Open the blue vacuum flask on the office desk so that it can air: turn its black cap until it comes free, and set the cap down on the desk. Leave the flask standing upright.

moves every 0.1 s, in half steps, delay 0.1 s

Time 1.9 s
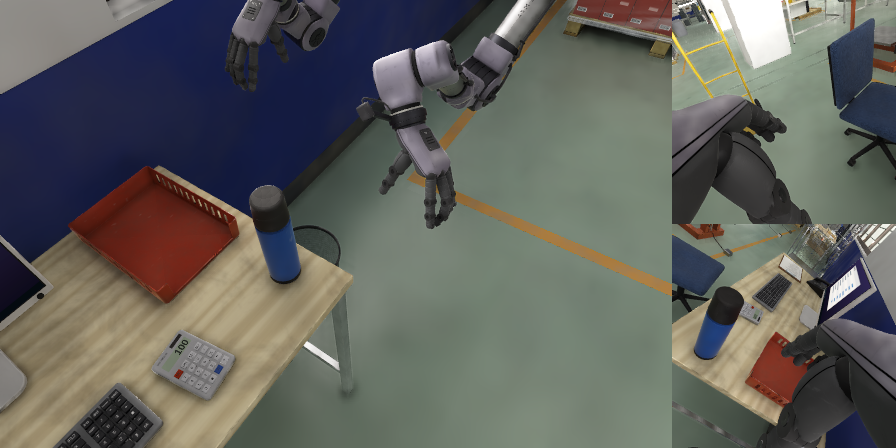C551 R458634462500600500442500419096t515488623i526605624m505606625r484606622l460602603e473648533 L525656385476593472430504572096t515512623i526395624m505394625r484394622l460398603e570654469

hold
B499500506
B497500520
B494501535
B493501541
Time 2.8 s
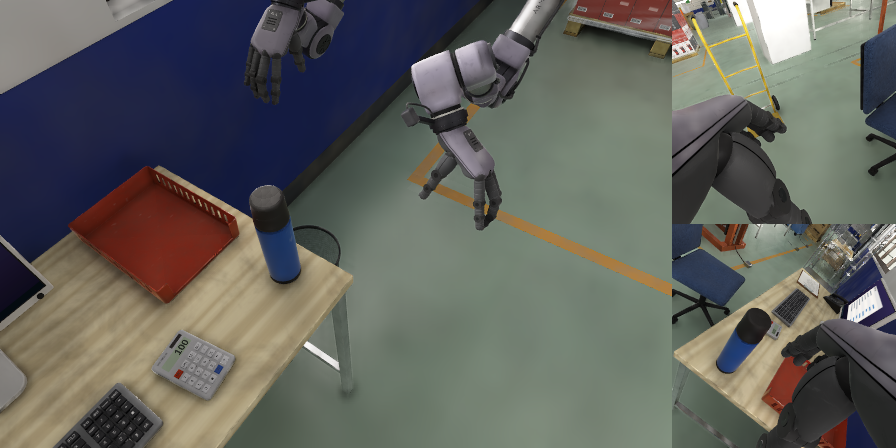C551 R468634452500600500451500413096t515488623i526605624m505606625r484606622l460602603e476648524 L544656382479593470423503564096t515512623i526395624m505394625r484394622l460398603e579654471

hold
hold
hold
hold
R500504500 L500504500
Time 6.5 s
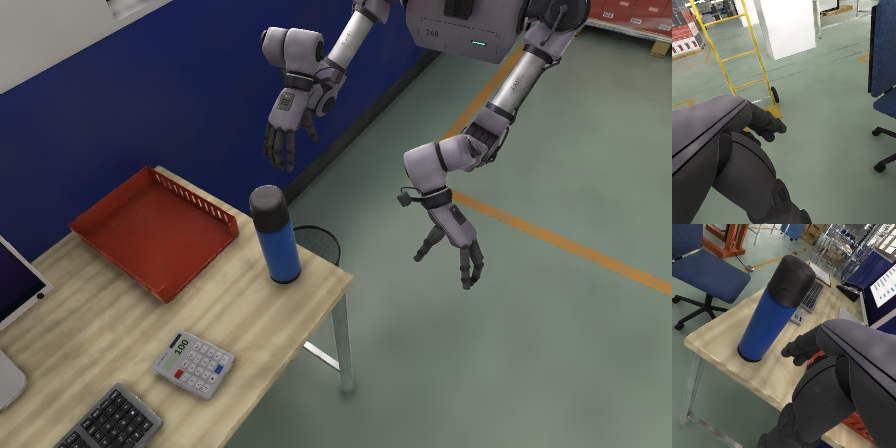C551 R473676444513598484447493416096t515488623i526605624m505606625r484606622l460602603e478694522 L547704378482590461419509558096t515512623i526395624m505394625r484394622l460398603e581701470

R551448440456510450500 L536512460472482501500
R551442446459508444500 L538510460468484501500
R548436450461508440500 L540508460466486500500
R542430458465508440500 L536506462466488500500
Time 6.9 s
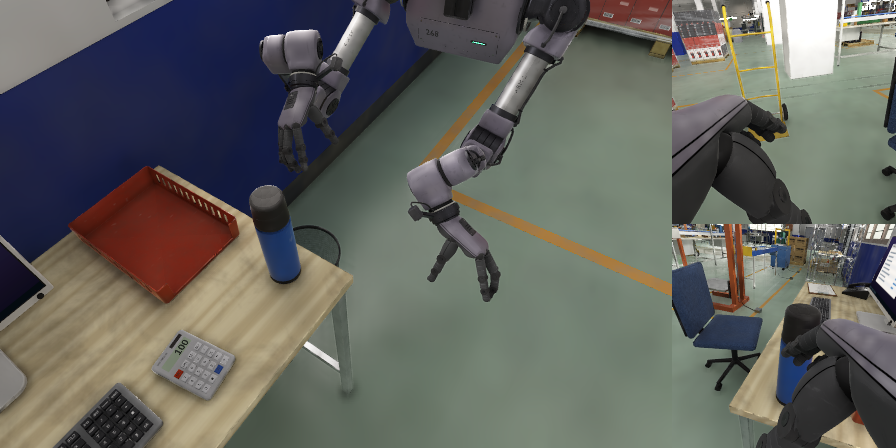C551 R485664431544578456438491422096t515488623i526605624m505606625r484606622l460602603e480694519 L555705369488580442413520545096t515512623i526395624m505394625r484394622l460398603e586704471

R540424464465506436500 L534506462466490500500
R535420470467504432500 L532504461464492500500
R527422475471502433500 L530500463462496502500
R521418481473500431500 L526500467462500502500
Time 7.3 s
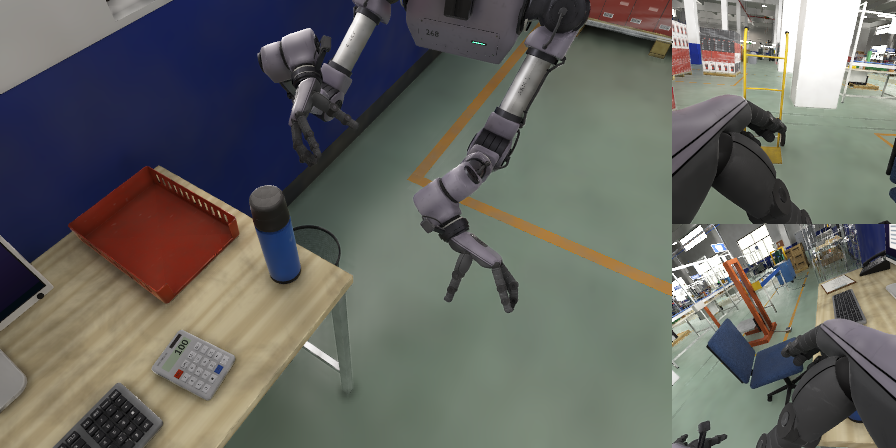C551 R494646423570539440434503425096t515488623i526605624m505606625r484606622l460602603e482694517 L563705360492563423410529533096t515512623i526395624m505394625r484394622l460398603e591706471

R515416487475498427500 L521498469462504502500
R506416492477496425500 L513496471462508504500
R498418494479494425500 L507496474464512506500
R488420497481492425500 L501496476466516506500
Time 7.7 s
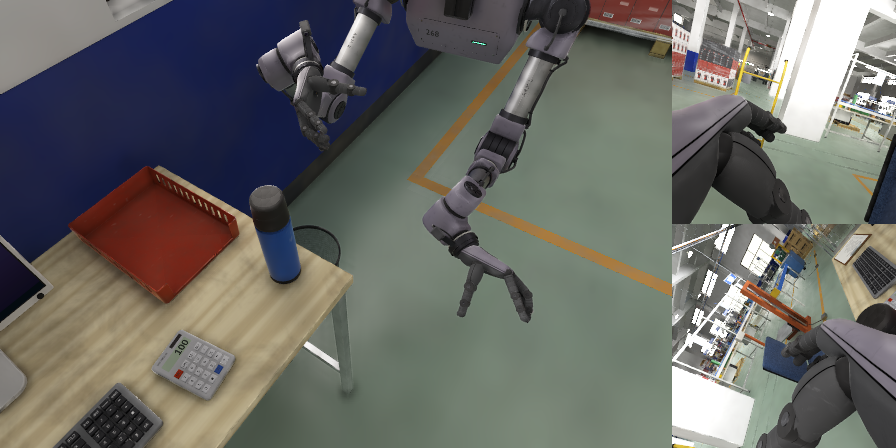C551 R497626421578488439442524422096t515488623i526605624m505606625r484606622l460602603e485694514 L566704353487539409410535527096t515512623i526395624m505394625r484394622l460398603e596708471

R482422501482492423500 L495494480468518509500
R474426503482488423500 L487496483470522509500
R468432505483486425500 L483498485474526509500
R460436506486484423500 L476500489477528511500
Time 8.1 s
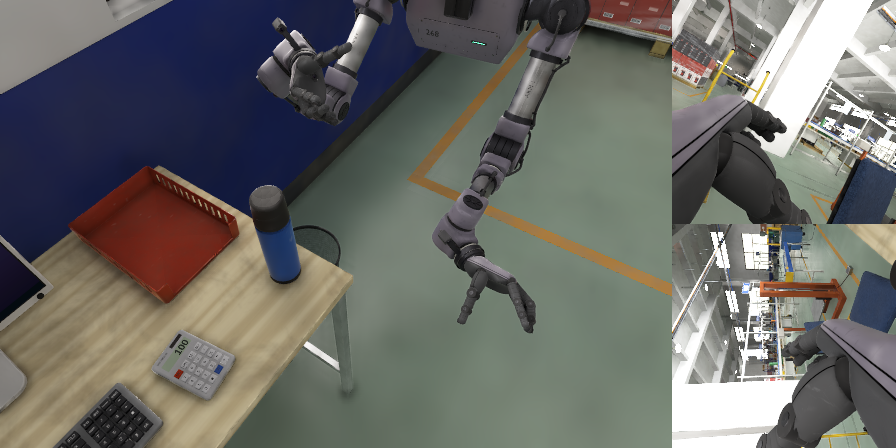C551 R492609421563441449467539414096t515488623i526605624m505606625r484606622l460602603e487693510 L564702348472517405413537532096t515512623i526395624m505394625r484394622l460398603e599709471

R454440506486482421500 L470500491479530511500
R448448504486480423500 L464500494483532511500
R442452503486478423500 L460504496487534511500
R438462501485478425500 L456508500494534510500
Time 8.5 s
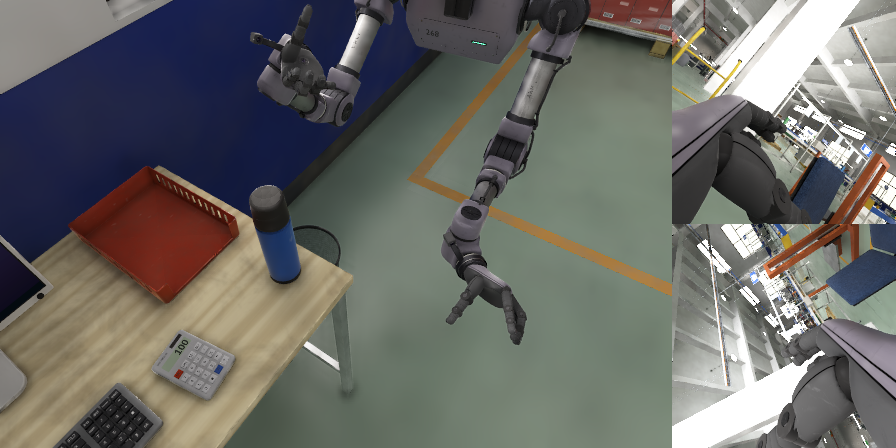C551 R480595423527411463502539408096t515488623i526605624m505606625r484606622l460602603e489692507 L557701347451501413419535546096t515512623i526395624m505394625r484394622l460398603e601709470

R430468499483480425500 L450512502498536506500
R418474494481490427500 L448514504502534502500
R410478488481500433500 L446516505502532498500
R405486484483516441500 L444516509504530496500
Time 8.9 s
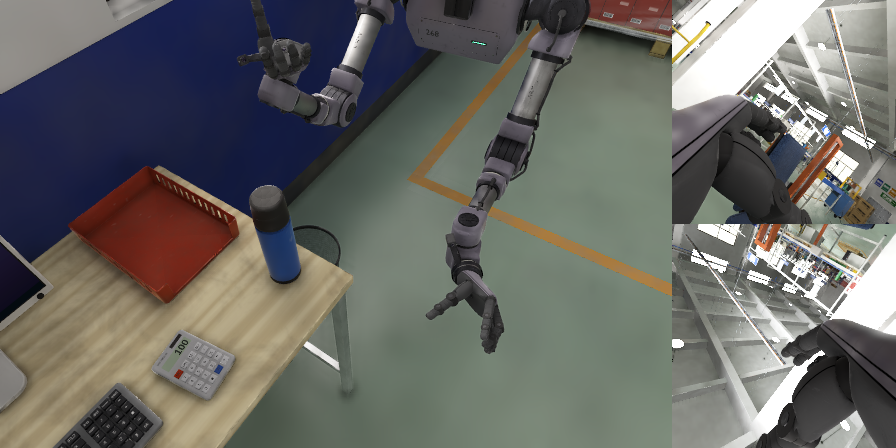C551 R463588423481405475529519406096t515488623i526605624m505606625r484606622l460602603e492689502 L545704348431498427431533564096t515512623i526395624m505394625r484394622l460398603e600709469

R401494481484528447500 L439516511504528494500
R401502481486538449500 L441514511504528494500
R405510482486540449500 L441512513504528494500
R415518482488540447500 L443508515504528494500
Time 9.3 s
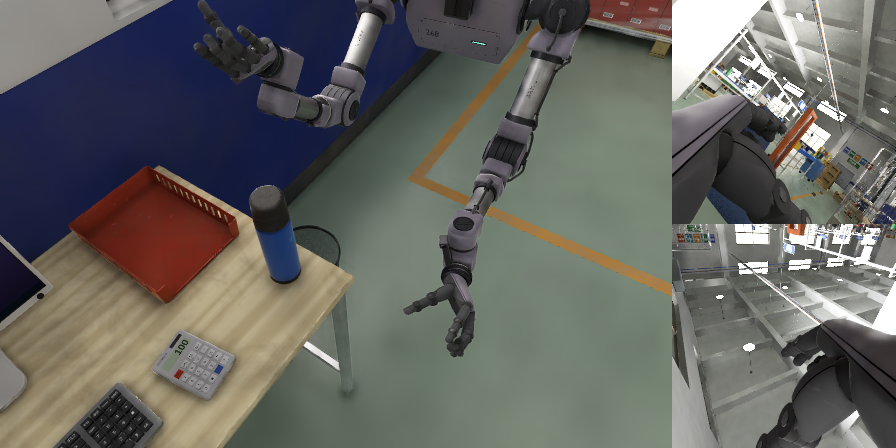C551 R441588420443418494513499401096t515488623i526605624m505606625r484606622l460602603e494682494 L532707351418503443447533578096t515512623i526395624m505394625r484394622l460398603e598707467

R421528480487538441500 L441504519502528496500
R435540479479522435500 L441502521502526496500e495492486
R451546480469506432500 L441498523502526498500e486490489
R463554476459494430500 L443494525502528498500
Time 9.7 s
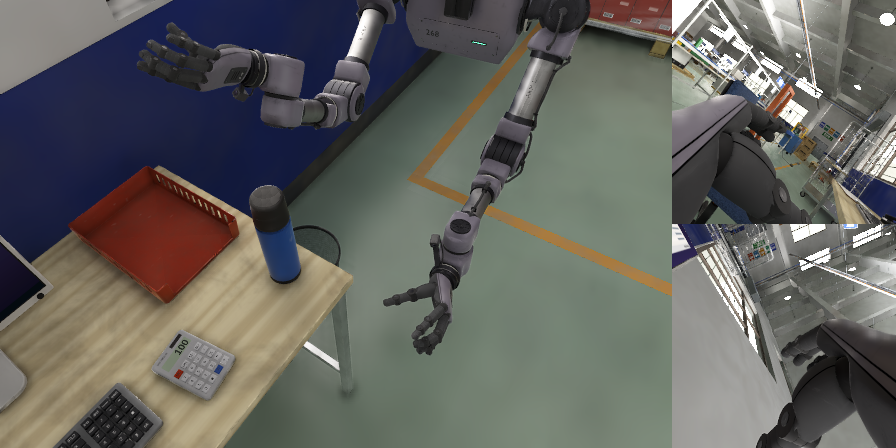C551 R424596417414451516490485402096t515488623i526605624m505606625r484606622l460602603e497670486 L520708356409507460464533587096t515512623i526395624m505394625r484394622l460398603e596705465

R473556475457490434500 L443494525502526498500
R483558471455492434500 L445492527502526498500
R493560468453494432500 L445490529500526498500
R504562464453498434500 L447488530500526498500
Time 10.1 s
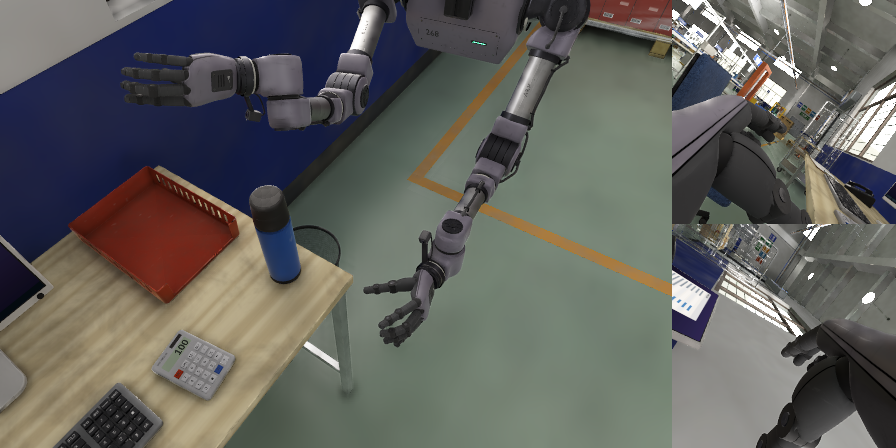C551 R418609412402502519482462409096t515488623i526605624m505606625r484606622l460602603e500662481 L507706362403508478482532593096t515512623i526395624m505394625r484394622l460398603e592703464

R512564465455502432500 L446484532502526500500
R522560467459506434500 L448482534502526500500
R532560467459508434500 L450482534502526500500
R541560470461514434500 L452480536504526502500
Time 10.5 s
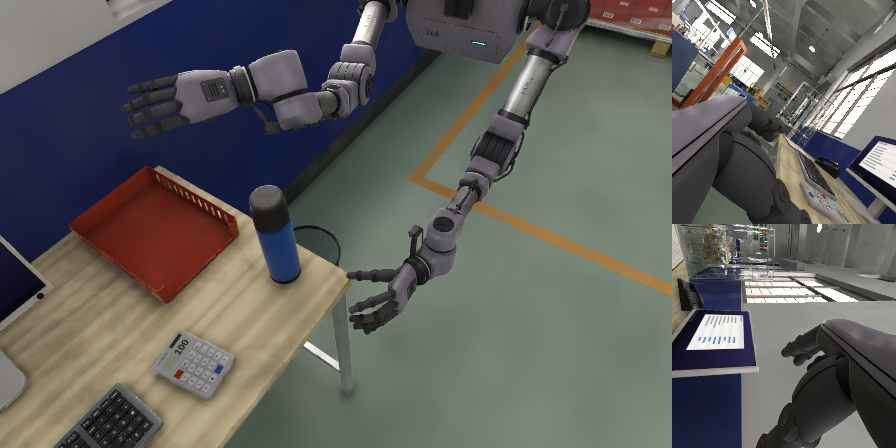C551 R422625404416553512458449425096t515488623i526605624m505606625r484606622l460602603e502653477 L496703369400508497500532595096t515512623i526395624m505394625r484394622l460398603e587699462

R551556472465520434500 L454480536508526502500
R561550477469524436500 L454480538512528501500
R567546481471528439500 L456482538514528501500
R573540485477532441500 L458482538516528499500
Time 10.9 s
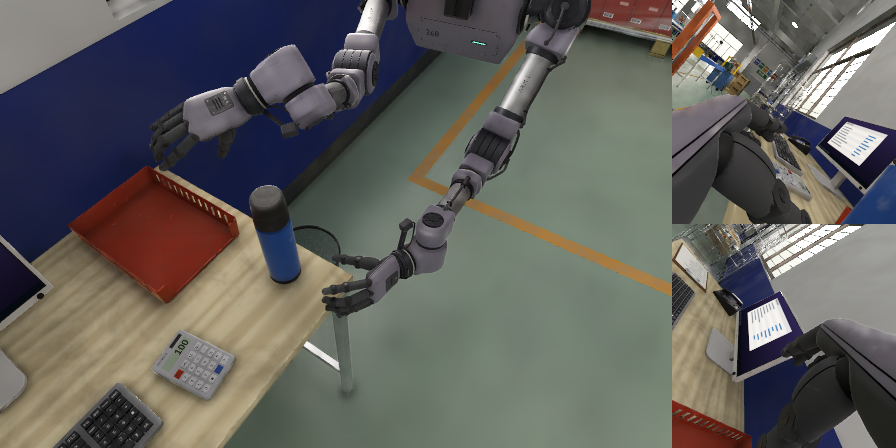C551 R435638398450587504426460446096t515488623i526605624m505606625r484606622l460602603e505643474 L486699378402507517518525595096t515512623i526395624m505394625r484394622l460398603e583696460

R578536492483536441500 L462484538518528497500
R576528498488536449500 L466484532518526497500
R566522503492532460500 L473490529518520497500
R548514506495524470500 L481492521514514497500
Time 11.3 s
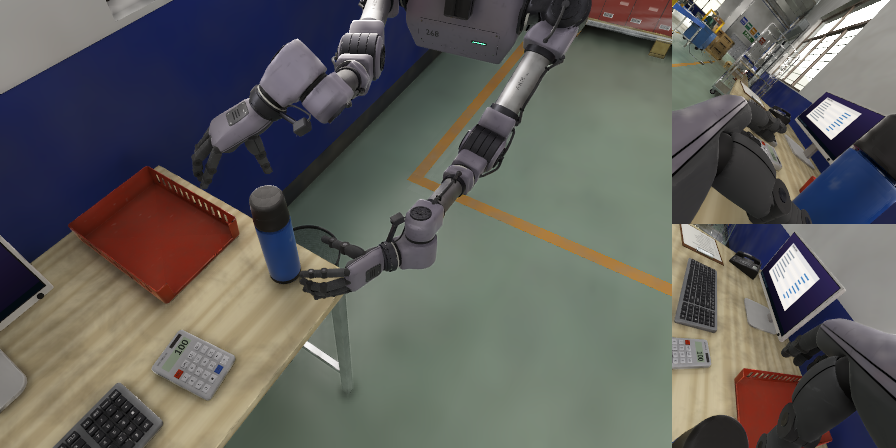C551 R452646397487599501405488471096t515488623i526605624m505606625r484606622l460602603e509633473 L479696386407504536536513592096t515512623i526395624m505394625r484394622l460398603e578691458

R534508506499516480500 L487496515508510496500
R516504503500508490500
L498498502
hold
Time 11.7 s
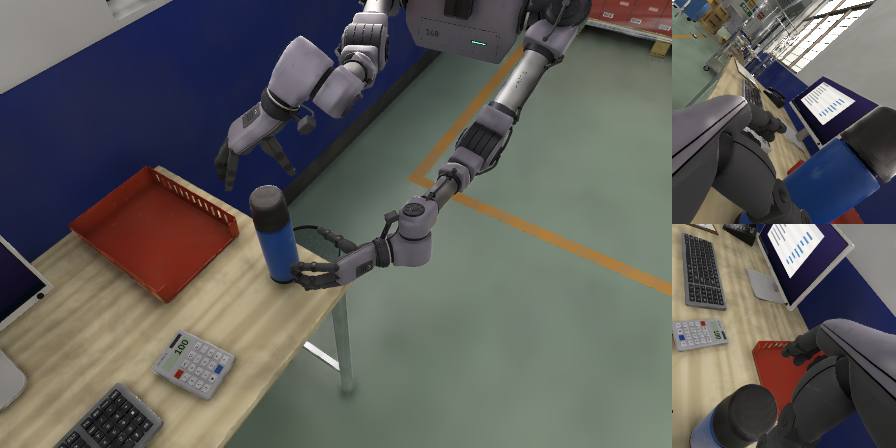C551 R458647398500600500402500481096t515488623i526605624m505606625r484606622l460602603e510630473 L477695389409504542542507591096t515512623i526395624m505394625r484394622l460398603e577690458

hold
hold
hold
L486502507
L469504517
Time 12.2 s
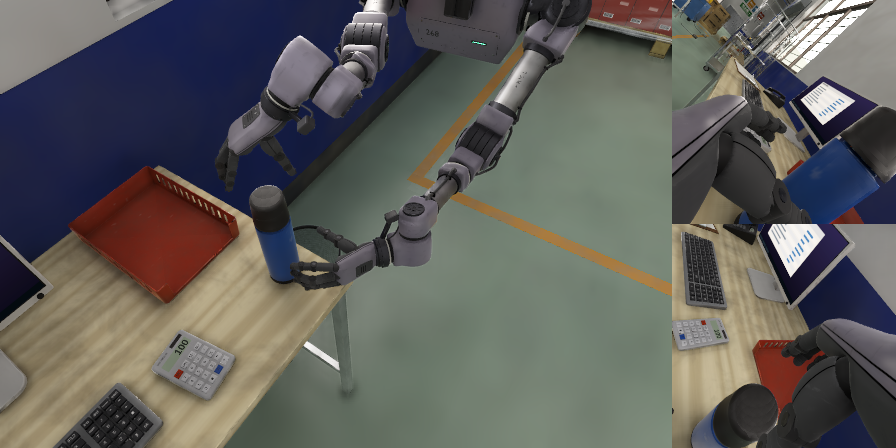C551 R458647398500600500402500481096t515488623i526605624m505606625r484606622l460602603e510630473 L476695389409504541542507591096t515512623i526395624m505394625r484394622l460398603e577690458

L449504526
Rt500502501i500499501m500498500r500498500l500499501 L439504529t500499501i500501501m500502500r500502500l500501501
Rt500505501i500495501m500495500r500495500l501497502 L436502531t500495501i500505501m500505500r500505500l501504502
R500502500500502500500t500504501m500495500 L439502529500500500500t500492501i499508501m500508500r501508500l501506503
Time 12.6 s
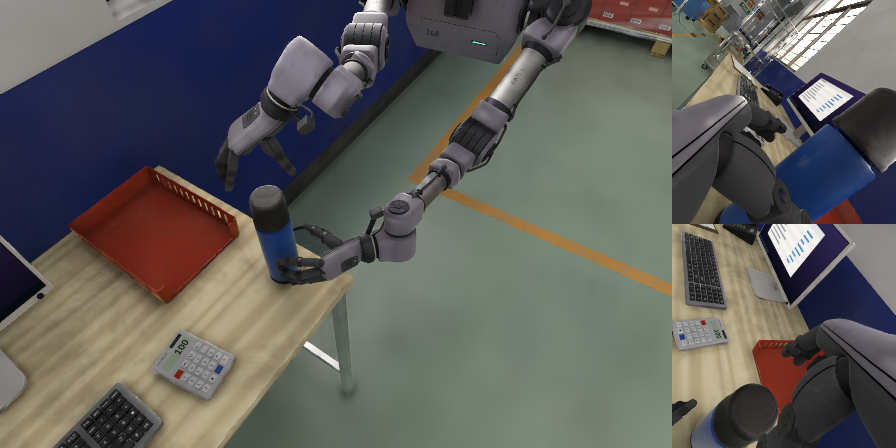C551 R458647398500600500402500481096t515489623i526604625m505605625r484605622l460601604e510630473 L466696394409504542542507591096t515511623i526396625m505395625r484395622l460399604e570685459

R502518500500504500500t500504501i500496500m500495500r500495500 L447502526t500490501i499509500m500510500r501510500l502507503
R504538500500508500500t500504500i500501499m500496500r500496500l501497502 L459502518t500490500i499506499m500511500r501511500l501506503
R506560500500510500500t500503500 L471502515t500489500i501492498m500511500r501511500l501506502
R504572502500510500500 L480502509t500489500m500511500r501511500l501506502
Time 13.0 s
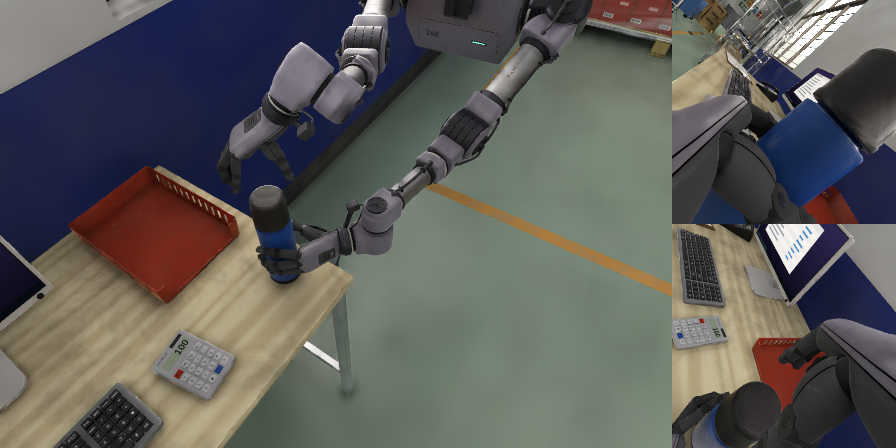C551 R459652398500600500401500484087t515495625i525595627m505599625r485599622l461597606e510635473 L455696399409503542542507591077t515499624i525408626m505407625r485407622l462406607e565677457

R502568502500510500500 L490502504t500489500m500511500r501511500l502508502
R500554500500508500500t500502500i500502498m500498500r500498500l500499501 Lt500489500m500511500r501511500l501504501
R500536500t500505500i501508498m500494500r500495500l501496502 L500500500t500502500m500511500r501511500
R500524500500502500500t500508500i501507498m500491500r501492500l502493503 Lm500511500r500499500
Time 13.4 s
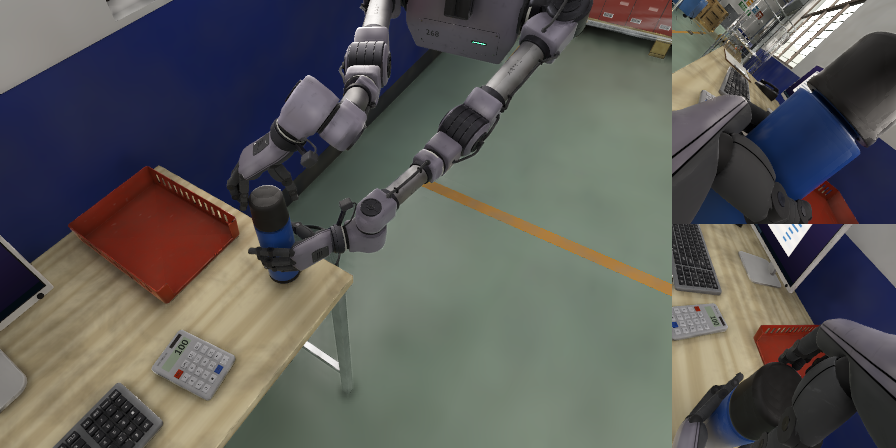C551 R459665398500600500400500491085t515497624i525596627m505597625r485597622l462596606e511642473 L454696400409504542542508591068t515491624i526396625m505420625r486419622l464413609e565675455

R500512500t500510500m500490500r501490500l502492502 Lt500489500i500506502m500501500r499494500
Rt499511500m500489500r501489500l502491501 Lt502463494i499517504m500503498r499492500l500502501
Rt499511500m500497500r501489500l502490500 Lt505445483i498528503m500508496r500496500l500502501
Rt500508500i500496501r500504500l500501500 Lt505446481i498529503m500513496r500504499l500505501
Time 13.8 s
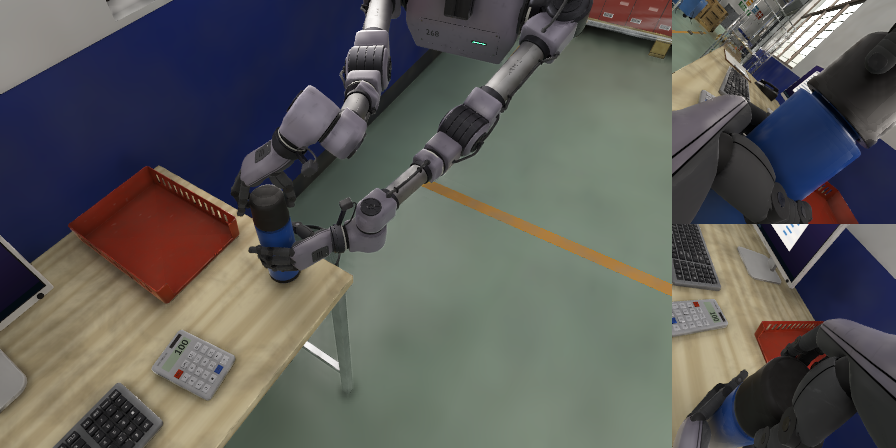C551 R459667398500600500400500491075t515506624i526603625m505589625r486585622l464584609e511643473 L453696400409504542542507591063t515489624i525400626m505422626r486414622l463412609e565675456

Rt502529497i499484504m500491499l498508499 Lt505449482i498525502m500514496r500507499l501507502
Rt504547488i498474504m500484498 Li499518501r500504500l501508502
Rt504552483i498472502m500480497 Li499519502r500496500l501507502
Rt504553481i498474501m500479496 L500500500502500500500i499517502l501508502
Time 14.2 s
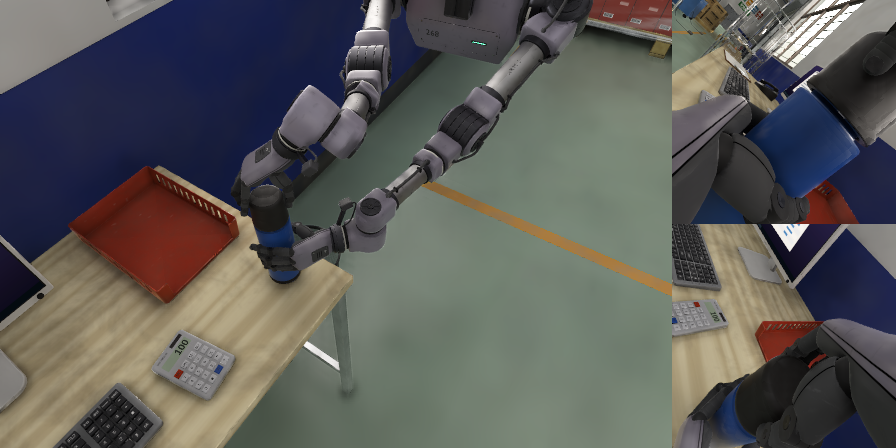C551 R459667398500600500400500491068t515509625i525595627m505590625r485590622l463590608e511643473 L453696400409504542542508590057t516487624i525408627m505422625r486418622l463411609e565675456

Rt505554481i498476501r500499500l500499501
Ri499477501m500482497 Li499521502r500502500l501507502
Ri499478501 Li499522502r500506500l501507502
hold
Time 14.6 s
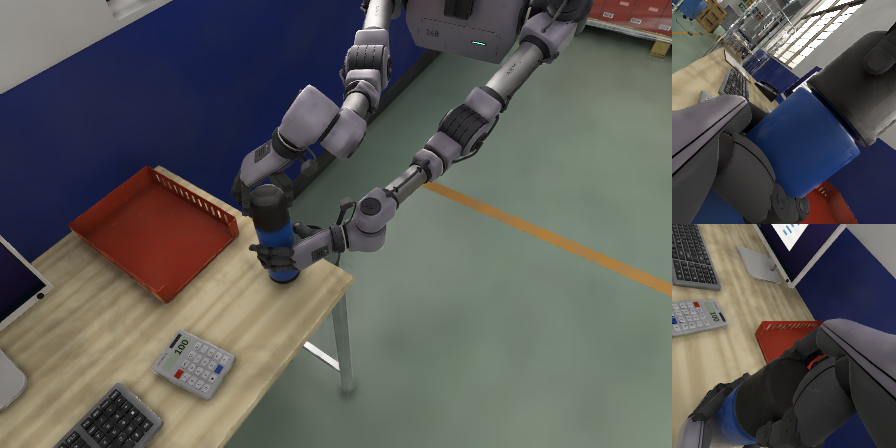C551 R459667398500600500400500491068t515508625i525594628m505588625r485590622l463590609e511643473 L453696400409504541541508591058t515487624i525405627m505422625r486415621l463411609e565675456

R500502500500498500500 Li499520502r500497500l501508502
R500502500500488500500
R500502502500476500500
R500502502500460502500 Lt504449482i499520502r500501500
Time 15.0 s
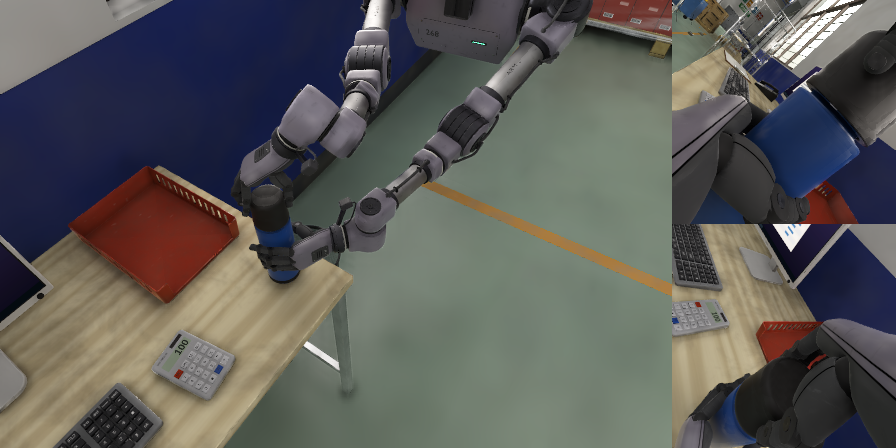C551 R459667398501600500401501487067t516508625i525594628m505588625r485590622l463589609e511646474 L453696400409504541541508591058t516487624i525405627m505422625r486414621l463412609e565676456

R500502500500446502500 Li499520502r500506500
R502502500500434500500
R502502500502424500500t493555481i499477501m500485498 Li499520502r500498500
R502502500502408500500t489555481i499477501
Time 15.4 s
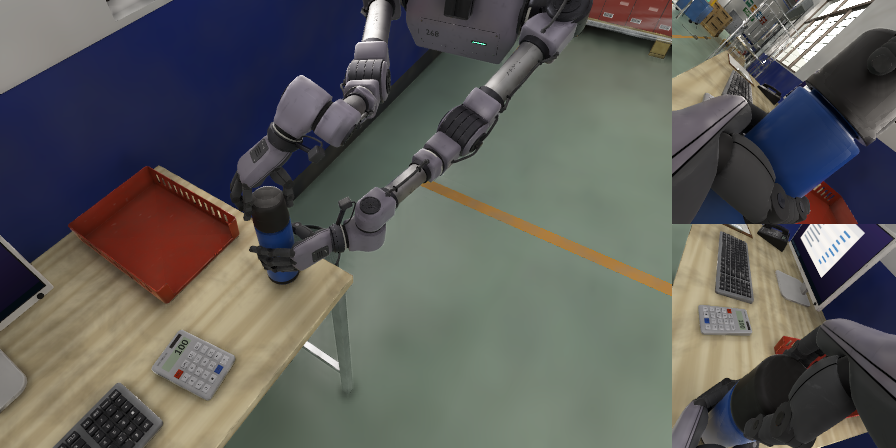C551 R458667398500600500412500453066t528508625i525594628m505585625r485590622l463589609e511656476 L453696399408503538538508592058t516487624i525405627m505423625r486418622l463412609e564676457

R504502500500394500500t487555481i499477501 Li499520502
R502504502500388500500i500478501m500485497 Li499519502r500499500l501507502
R500502502500390500500t504555481i500479501m500481496 Li499519502r500504500
R498502502500392500500t510554482i500479501 Lt504450483i499520502
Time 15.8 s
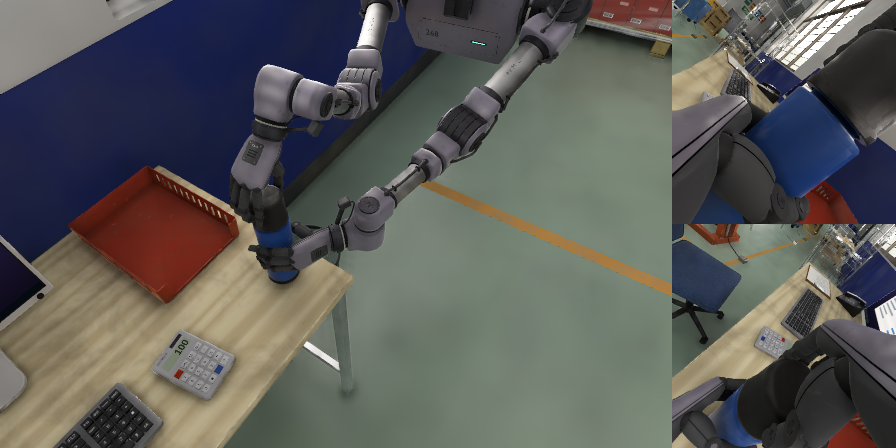C551 R459667398500600501464500407067t507509624i525593628m505589626r485590622l463589609e502659479 L453696400409504540540507591058t516486623i525405627m505423625r486414622l463411609e564675456

R496502502500394498500t508542491i500485501m500485498 Li499520502r500501500
R496502502500408498500t502516499i500495501m500495500 Lt503450483i500520502r500497500
R498502502498428498500t499500500i500501500m500501500 Li500519502
R500502502498458498500r500501500l500501500 Li500519502
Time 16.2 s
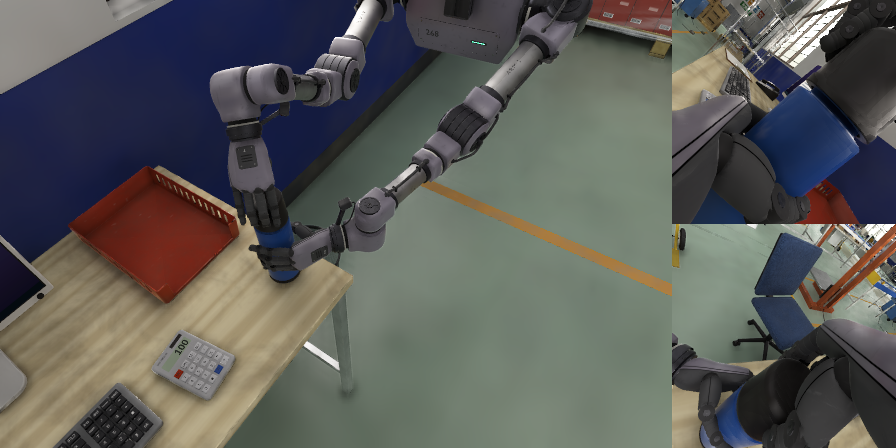C551 R459667398499600501533501406068t509507624i525592628m505589626r485590622l463589609e490647480 L453696400409504541542507591057t516487623i525406627m505423625r486416622l463411609e564675456

Rt498501500i500502500m500501500r500502500 Li500518502r500501500
R498502500t499501500m500501500l500502499 Lt502450483i500518502m500512496r500503500
Rt498499499m500504500r500504500l499503499 Li500518502
R498500500500502500500t501497499i500504499m500507500r499507500l499506498 Li500518502r500498500
